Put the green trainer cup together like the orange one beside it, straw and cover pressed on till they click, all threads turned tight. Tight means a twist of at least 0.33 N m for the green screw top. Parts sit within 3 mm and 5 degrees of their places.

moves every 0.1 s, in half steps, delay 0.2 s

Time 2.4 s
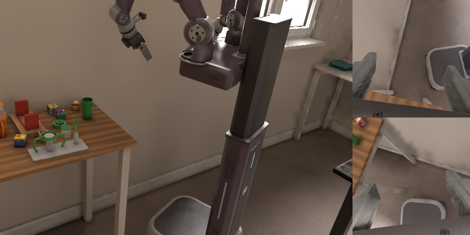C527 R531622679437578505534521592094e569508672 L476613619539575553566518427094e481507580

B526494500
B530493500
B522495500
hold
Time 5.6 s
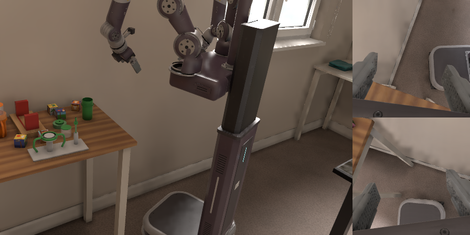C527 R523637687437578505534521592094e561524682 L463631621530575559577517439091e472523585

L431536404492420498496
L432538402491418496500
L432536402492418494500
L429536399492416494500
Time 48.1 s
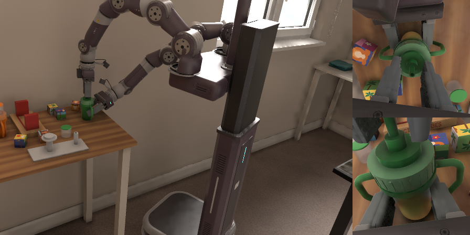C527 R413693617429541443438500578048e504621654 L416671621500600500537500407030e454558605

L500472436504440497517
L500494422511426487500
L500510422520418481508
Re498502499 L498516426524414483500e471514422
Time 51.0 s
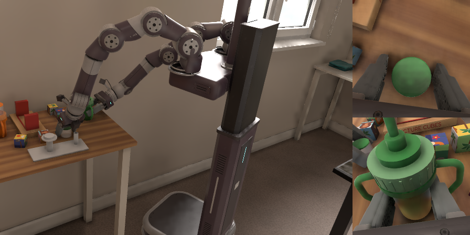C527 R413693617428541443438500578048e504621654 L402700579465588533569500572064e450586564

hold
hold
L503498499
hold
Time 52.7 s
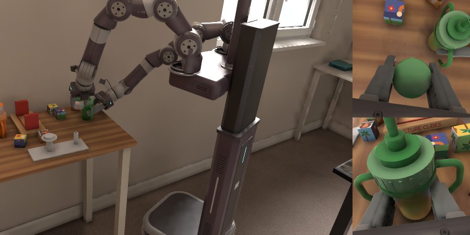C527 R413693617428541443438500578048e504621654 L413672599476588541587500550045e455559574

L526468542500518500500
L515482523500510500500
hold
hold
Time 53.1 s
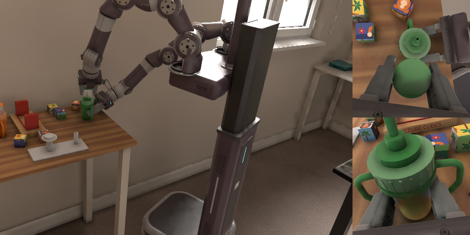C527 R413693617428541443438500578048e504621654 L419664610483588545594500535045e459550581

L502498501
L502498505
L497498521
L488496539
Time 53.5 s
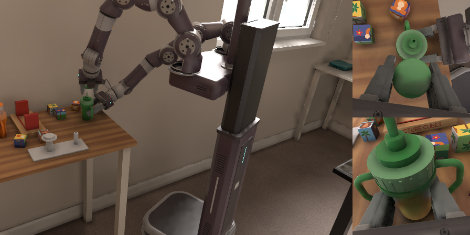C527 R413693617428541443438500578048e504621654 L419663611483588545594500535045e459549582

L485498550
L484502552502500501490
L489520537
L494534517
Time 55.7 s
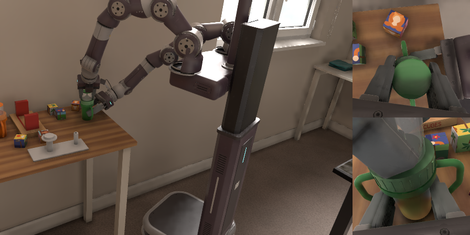C527 R413693617428541444438500579048e504621654 L415675623483587546594500535044e454562590

L504494500
hold
R504498500500500500514 L504496502500500500520
hold
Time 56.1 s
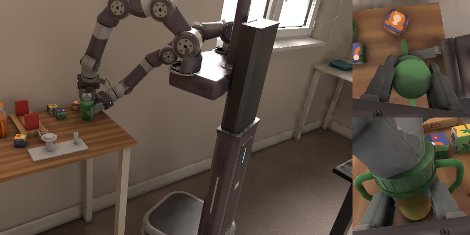C527 R413693617428541443438500578048e504620654 L415674623483588545594500535044e454561590

hold
L503498499
hold
hold
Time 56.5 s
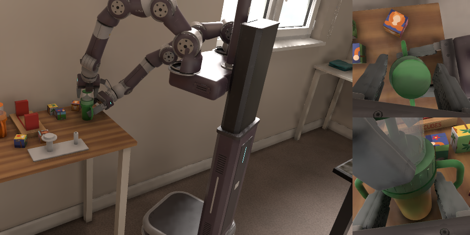C527 R413693617428541443438500578062e504620654 L415674623483588545594500535064e454560590

hold
R520498514 L507476490
R538498527 L513452477
R548494534 L524438469
R552490539 L534432466
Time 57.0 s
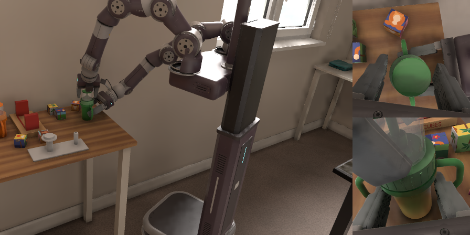C527 R414693619428541444438500578062e504619655 L415672622483588545594500535064e455559590

R551474538 L555434464
R546456533 L574440467
R541436529 L585444468
R534426526 L586448470
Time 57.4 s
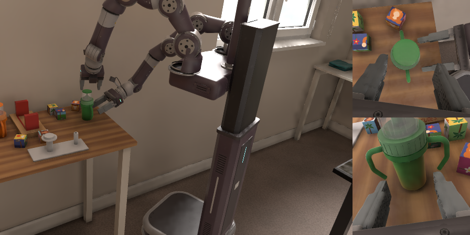C527 R424691626428541444438500579062e506610659 L422659615483587545594500535064e462545584

R526434519 L571458477
R520452514 L553472483
R510476507 L528486493
R504490502
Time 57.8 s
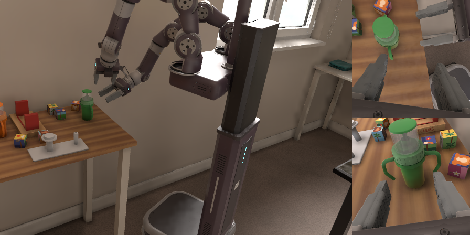C527 R432677632428541444438500579062e507593663 L438648608482587545594501535064e475533580

hold
hold
hold
hold
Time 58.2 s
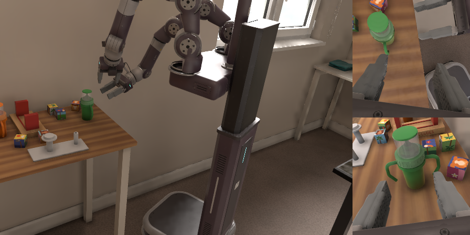C527 R433674633428541444438500578062e508590664 L441646607483587545594500535064e478531580

R502498501 L504498500
L504498500
hold
hold
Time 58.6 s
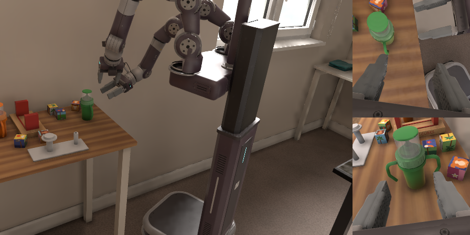C527 R433674633428541443438500578062e508590664 L442646607483587545594500535064e478531580

hold
hold
hold
hold
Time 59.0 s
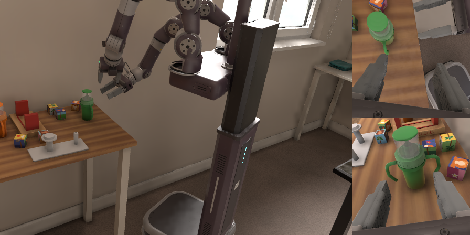C527 R433674633428541443438500578062e508590664 L442646607483587545594500535064e478531580

hold
hold
hold
hold
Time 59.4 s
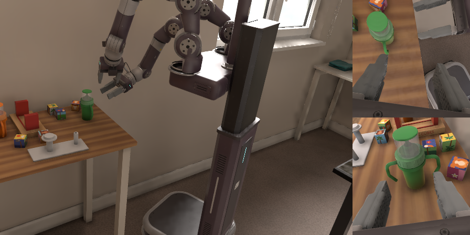C527 R433674633428541443438500578062e508590664 L442646607483587545594500535064e478531580

done
